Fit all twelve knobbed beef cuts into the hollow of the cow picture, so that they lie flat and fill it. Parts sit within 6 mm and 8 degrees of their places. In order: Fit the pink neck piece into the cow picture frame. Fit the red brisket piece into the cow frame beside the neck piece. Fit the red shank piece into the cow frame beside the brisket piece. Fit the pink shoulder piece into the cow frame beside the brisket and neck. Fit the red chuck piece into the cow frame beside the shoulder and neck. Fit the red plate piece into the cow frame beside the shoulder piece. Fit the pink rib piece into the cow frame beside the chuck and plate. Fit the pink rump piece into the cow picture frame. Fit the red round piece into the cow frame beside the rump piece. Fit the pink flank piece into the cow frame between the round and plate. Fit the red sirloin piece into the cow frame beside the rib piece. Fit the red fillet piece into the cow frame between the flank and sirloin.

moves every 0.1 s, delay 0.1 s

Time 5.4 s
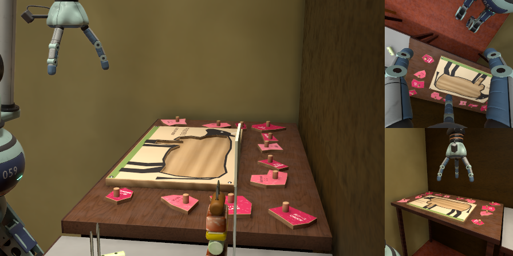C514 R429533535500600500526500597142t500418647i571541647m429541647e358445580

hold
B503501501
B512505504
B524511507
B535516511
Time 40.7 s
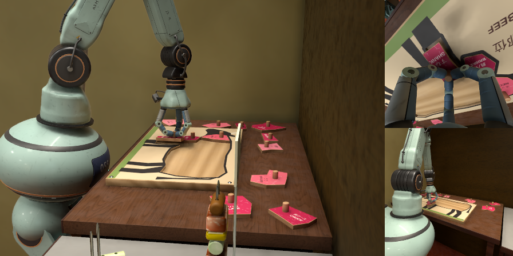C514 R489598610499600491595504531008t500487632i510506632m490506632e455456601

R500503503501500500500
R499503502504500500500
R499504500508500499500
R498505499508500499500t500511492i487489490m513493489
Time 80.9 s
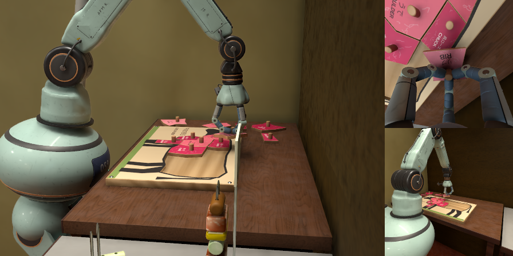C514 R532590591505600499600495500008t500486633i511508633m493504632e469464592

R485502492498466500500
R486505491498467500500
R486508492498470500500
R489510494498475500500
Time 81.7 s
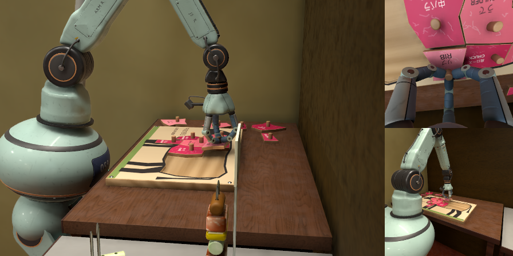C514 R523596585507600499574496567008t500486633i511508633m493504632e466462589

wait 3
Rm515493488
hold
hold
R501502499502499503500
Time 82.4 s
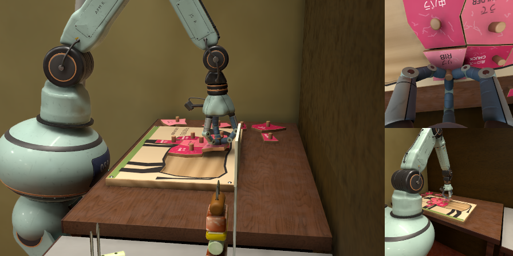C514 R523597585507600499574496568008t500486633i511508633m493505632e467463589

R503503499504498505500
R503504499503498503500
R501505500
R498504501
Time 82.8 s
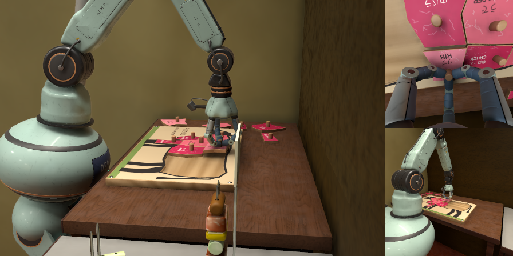C514 R524598585502600503572497569008t500486633i511508633m493505632e470465588

R497502501
R498503500501500502500
R500505500501500505500
R502506501501500505500t500515488i479487479m515493489
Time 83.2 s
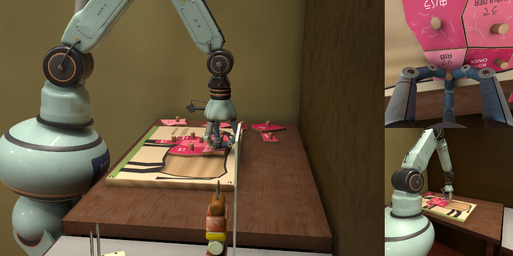C514 R523600585500600503572497569008t500486633i511508633m493505632e471466588

R503505503501500504500
R502503502
hold
hold
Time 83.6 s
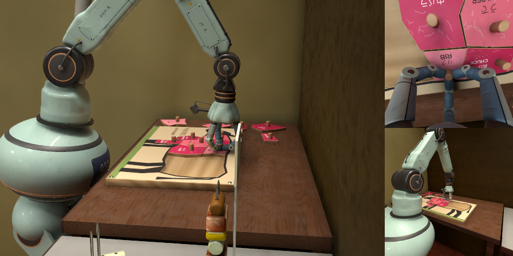C514 R524602586495600504572500569008t500486633i511508633m493505632e474468588

Rt500512491i483489484m512495492
Rt500504498i493496496m504498498
Rt500499500i501500500m499500500
Rt500497500i503502500m497502500
Rt500495500i505503500m495503500
Rt500491501i508504500m489506500
Rt500495500i505502500m491505500
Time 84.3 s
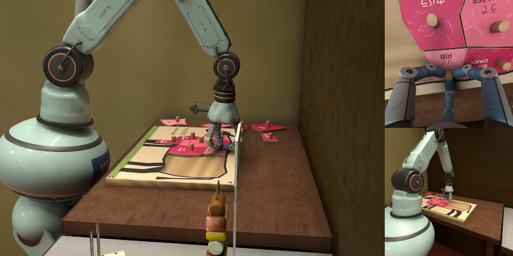C514 R524602586495600504572500569014t500483633i514510633m490506632e474468588

Ri503500500
Rt500501499
hold
hold
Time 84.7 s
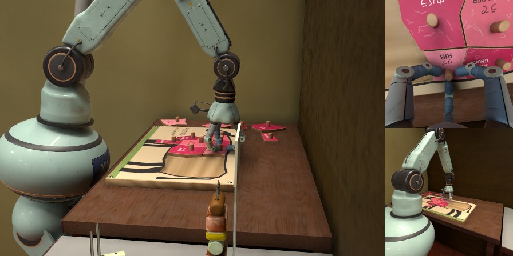C514 R524602586495600504572500569027t500478632i519511633m482511632e474468588

R500497500
R500493500
R500488502
R500485505
R500483516
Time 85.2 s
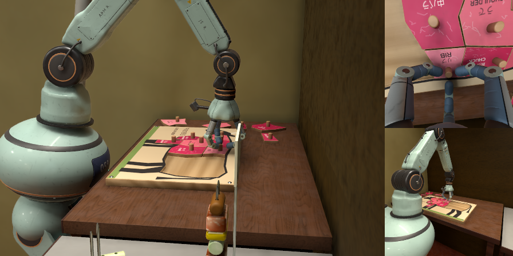C514 R524599586495600504572500569027t500479632i519511633m481511632e472467588

R501484528
R501488542499500499500
R501492553
R502495559
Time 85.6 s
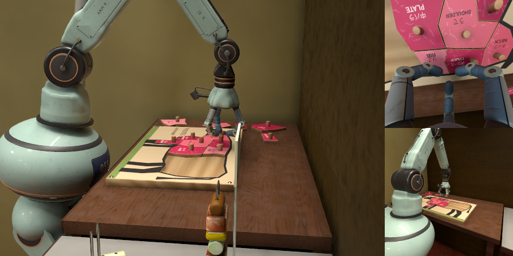C514 R524592598496600503572500569027t500479632i519511633m481511632e468463593

R502498561500500499500
R502500561
R502500561500500499500
R502501561
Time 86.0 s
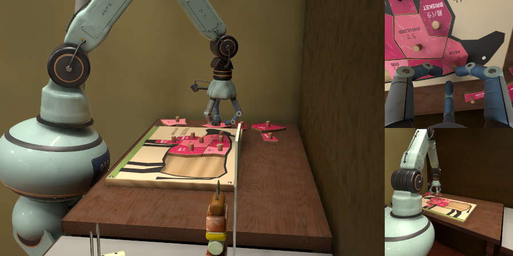C514 R524591625497600502572500569027t500479632i519511633m481511632e469464604

R501501561500500499500
R501502560
R502505560500500499500
R502509558
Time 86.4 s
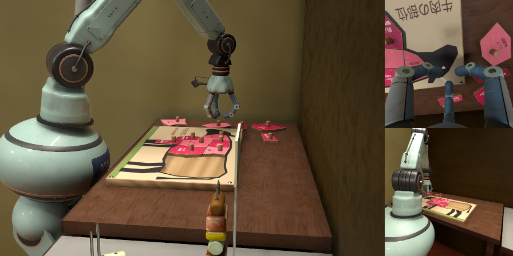C514 R525591652498600501572501569027t500479632i519511633m481511632e471469617

R502511552500500499500
R502512539
R501512526
R500509512
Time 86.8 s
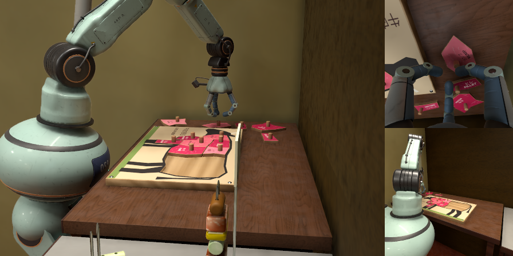C514 R525596674499600500572501569027t500479632i519511633m481511632e474478630

R500506504
R500503500
hold
hold
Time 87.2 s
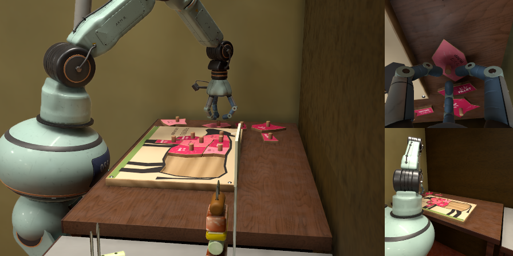C514 R525599677500600500572500569027t500479632i519511633m481511632e475480633

hold
hold
R501503500
R501507500
R501510500
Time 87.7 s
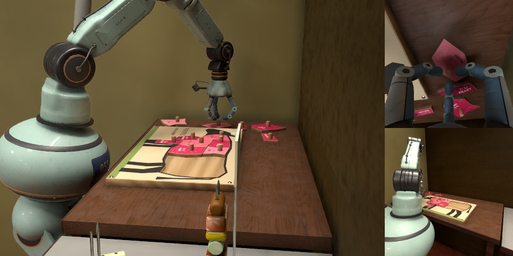C514 R526600677500600501572500569027t500479632i519511633m481511632e475480633

R500511500
R500509500
R500506500
hold
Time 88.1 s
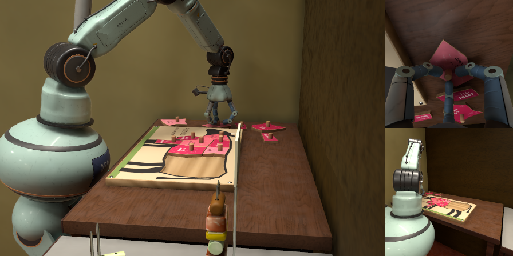C514 R526604677500600501572500569027t500479632i519511633m481511632e476483634

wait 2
Rt500505500i495497499m504497500
hold
Ri496497500
Rt500504500i496498500m504498500
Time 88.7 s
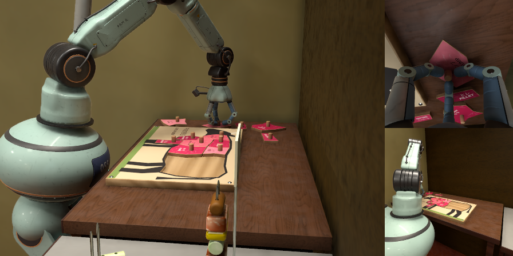C514 R526604677500600501572500569020t500482632i516509632m484509632e476483634

Ri496498500m504498500
Rt500504500i496498500m504498500
Rt500498500i496498500m504498500
Rt500499500i500499500m500499500
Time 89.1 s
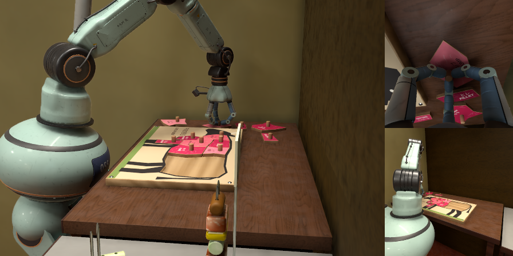C514 R526604677500600501572500569011t500486633i512507633m488507633e476483634

Rt500505496i493496494m507496494
Rt500512492i486492488m514492488
Rt500515490i481490483m519490484
Rt500512492i484491487m516491487
R500497500t500509495i487493491m512493491
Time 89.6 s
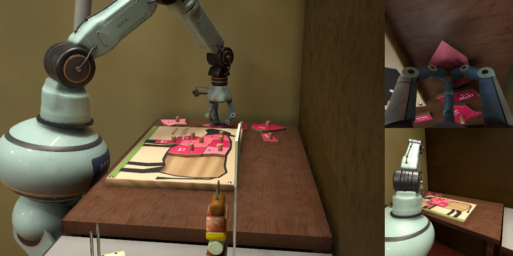C514 R526604677500600501572500569009t500487631i510506631m489506631e476483634

R500493500i487493490
R500488498
R499482494500499500500t500509494
R498478484500497500500i487492489m513492489
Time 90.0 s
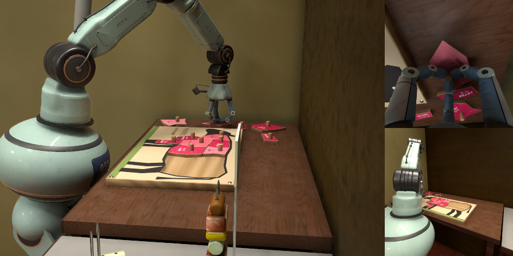C514 R526601677500600501572500569009t500487632i510506632m489506632e476482633

R498477471500494500500t500511492i485491487m515491487
R497480457500491500500t500512491i483490485m517490485
R496486447500489500500t500513491m518490485
R495492440500488500500
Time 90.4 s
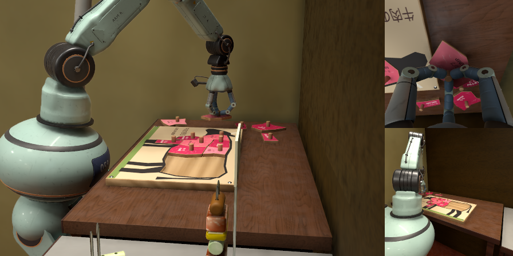C514 R525592665500600501566499575008t500487632i510506632m489506631e471473624

R495496438499487500500
R496499438499487500500
R496500439499488500500
R495500438499488500500
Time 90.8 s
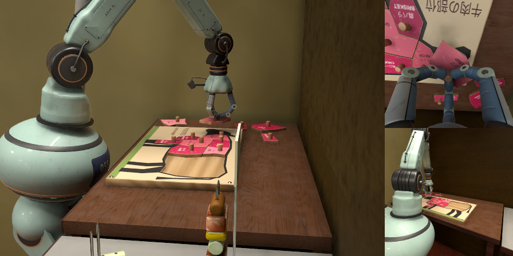C514 R523590638500600501551499586008t500487632i510506632m490506632e468465611

R495500439499487500500
R496500439499487500500
R496500439499487500500
R496500439499487500500
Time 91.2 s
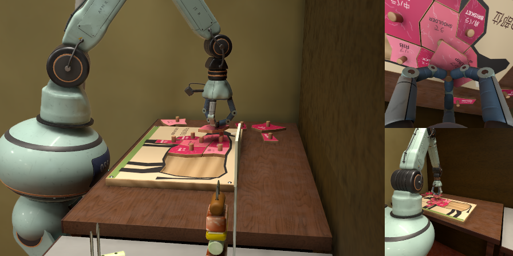C514 R521590611501600501533499594008t500487632i510506632m490506632e465461599

R496500438499487500500
R496500438499488500500
R496500439499488500500
R496501438499487500500
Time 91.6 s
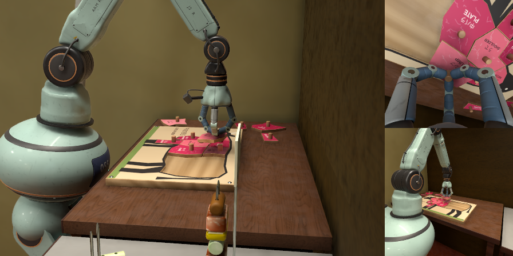C514 R520590584501600501515499599008t500487632i510506632m490506632e463460588

R496503438499487500500
R497505439499488500500
R497508443499489500500t500513490i482491484
R497511453499490500500
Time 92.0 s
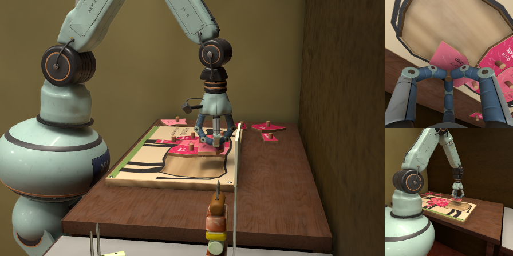C514 R518591557501600501496499600008t500487632i510506632m490506632e464462577

R498511468499493500500
R500509482499496500500
R501507492
R501505498
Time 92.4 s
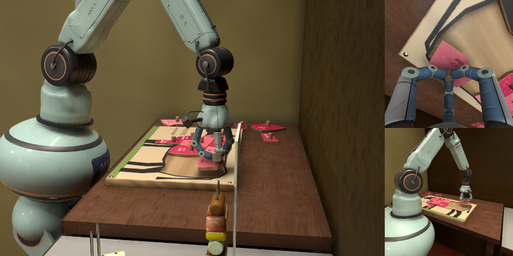C514 R517596542501600501484499599008t500487632i510506632m489506632e467466570

R500502500499500500500
hold
hold
hold
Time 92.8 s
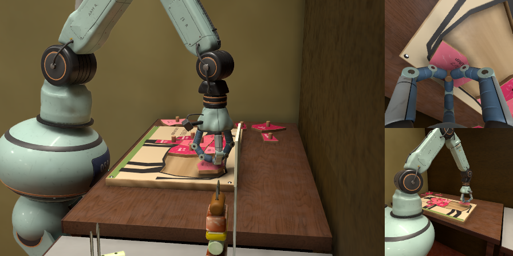C514 R517597541501600500484500599008t500487632i510506632m489506632e467467569

hold
R499501500501502501500
R499503500501503502500
R499506500
R500507500
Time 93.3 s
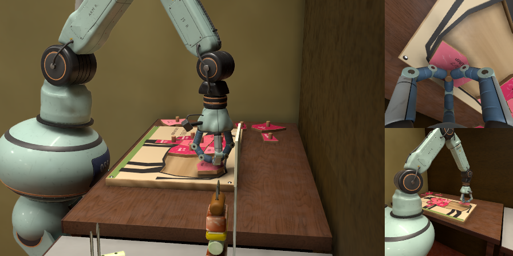C514 R517598541500600501486499599008t500487632i510506632m489506632e468467569

R500506500
R501505499
R502504498
R502503498
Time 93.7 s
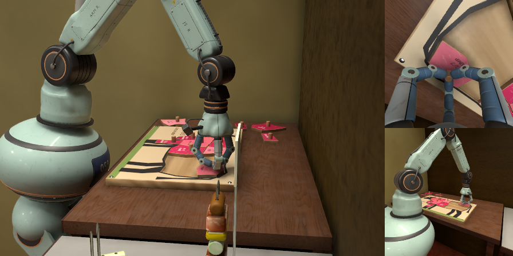C514 R517601541499600501487499599008t500487632i510506632m489506632e470469568

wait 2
Rt500510493i486493489m514492489
Rt500504498i495497497m505497497
Rt500499500i501500500m499500500
Rt500497500i503502500m497502500
Rt500495500i504502500m496502500
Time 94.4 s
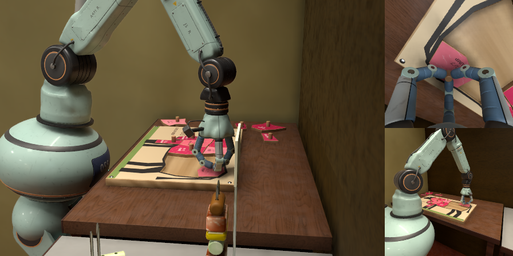C514 R517601541499600501487499599011t500486632i511507632m489507632e470470568

Rt500491501i508504500m493504500
Rt500494501
Ri504502501m496502501
hold
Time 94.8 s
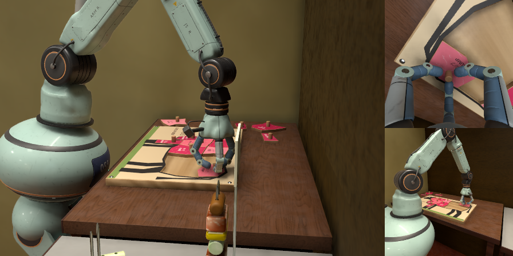C514 R517601541499600501487499599026t500478633i518510632m482510632e470470568

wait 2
R500496500
R500492500
R501487501
R502484505
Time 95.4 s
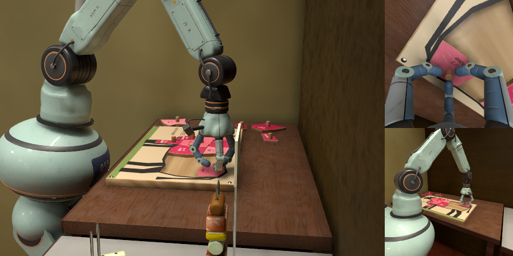C514 R517600541499600501487499599027t500478633i519510633m481511633e469469568

R505483515
R510483526
R516487539
R521491549501500500500
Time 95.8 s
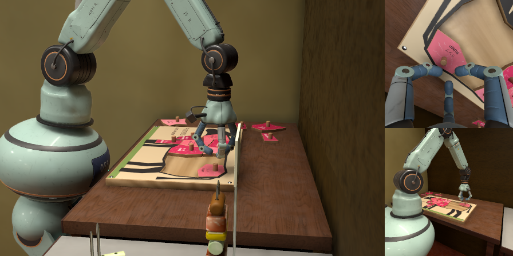C514 R520592547499600501487499599027t500478633i519510633m481511633e466465573

R522496555
R523499556
R523500557
R523500556
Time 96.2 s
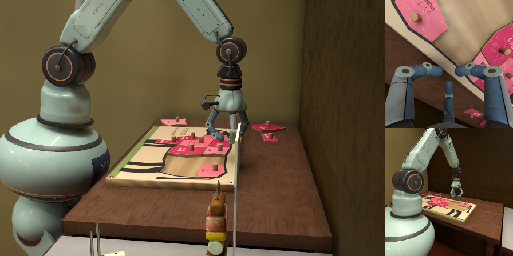C514 R529590570499600501487499599027t500478633i519510633m481511633e469465583

R523500556
R523500556
R523500555
R523500556
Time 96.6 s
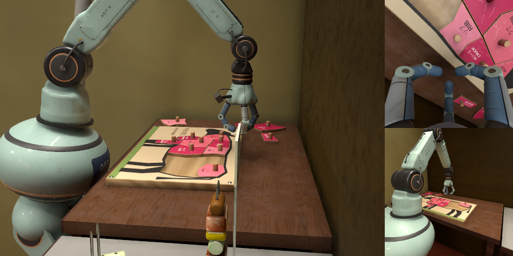C514 R539590595499600501487499599027t500478633i519510633m481511633e474468593

R523500556
R523500556
R523500556
R523500556
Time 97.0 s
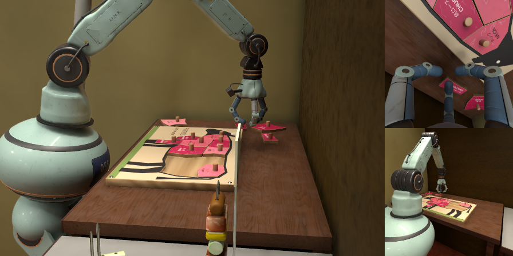C514 R549590620499600501487499599027t500478633i519510633m481511633e481475604

R523500557500500499500
R523501556
R523503556
R524506556
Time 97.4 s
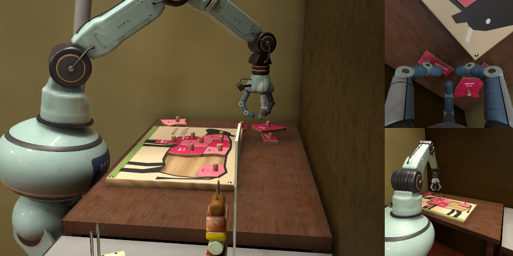C514 R559590645499600500487499599027t500478633i519510633m481511633e487487616

R523510552
R520513548501500499500
R515514536
R511513523
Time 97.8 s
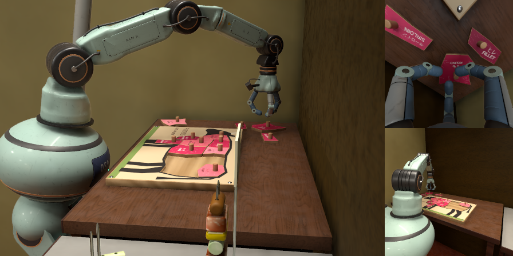C514 R568594668499600501487499599027t500478633i519510633m481511633e493508630

R506511512
R503508504
hold
hold
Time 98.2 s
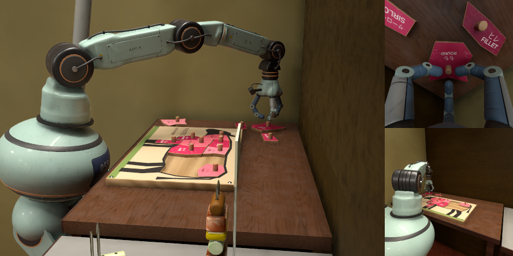C514 R571599675499600501487499599027t500478633i519510633m481511633e495521634

hold
R500500500
hold
hold
R500503500
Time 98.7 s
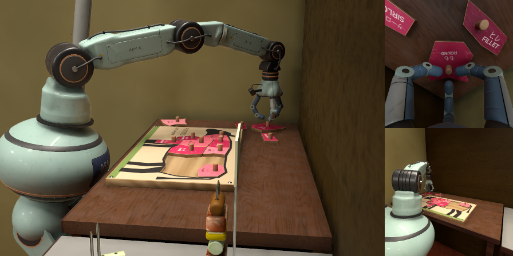C514 R571599675500600501487499599027t500478633i519510633m481511633e495520634

R500506500
R500509501
R500511501
R500509500
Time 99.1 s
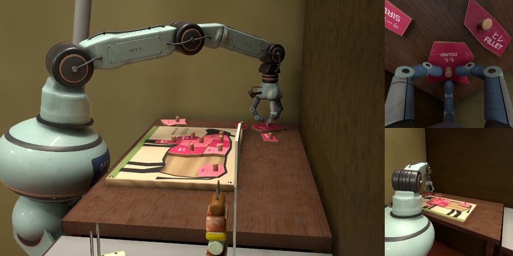C514 R571602675500600501487499599027t500478633i519510633m481511633e495522634

R500506500
hold
R500501500
hold
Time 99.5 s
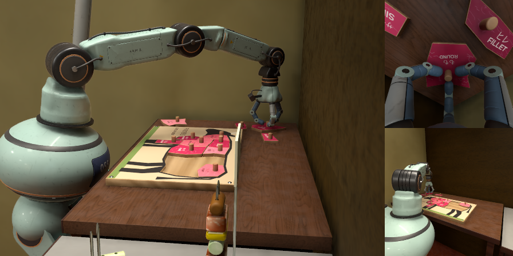C514 R571604675500600501487499599027t500478633i519510633m481511633e496523634

hold
Rt500506500i495498500m504497500
hold
Ri495497500m505498500
Rt500504500i495497500m505498500
Rt500504500i495497500m505498500
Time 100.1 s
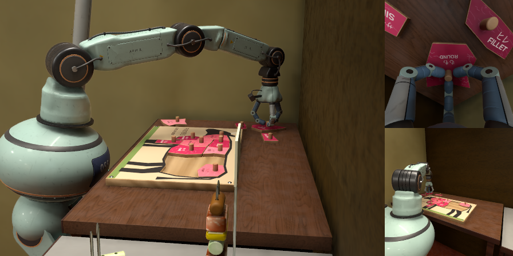C514 R571604675500600501487499599017t500484633i514509633m485508633e496523634

Rt500504500i495497500m505497500
Rt500499500i499499500m502498500
Rt500505496i492495494m507495494
Rt500511492i485491487m514492487
